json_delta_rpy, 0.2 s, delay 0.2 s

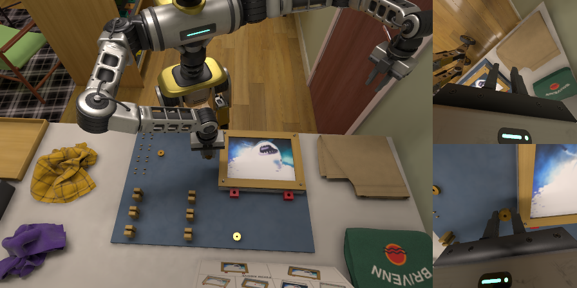R 365 -73 923, 0 1 -100, 31 95 1, 25. L 431 479 1129, 0 0 -100, 98 20 0, 26. Base. Camera 786 -208 1726, -48 19 -86, 37 93 0

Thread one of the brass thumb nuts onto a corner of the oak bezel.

{"right": {"position": {"x": 26.9, "y": 6.4, "z": 4.2}, "rotation": {"roll": 0.3, "pitch": -0.1, "yaw": 17.2}, "grip": 0.00}}
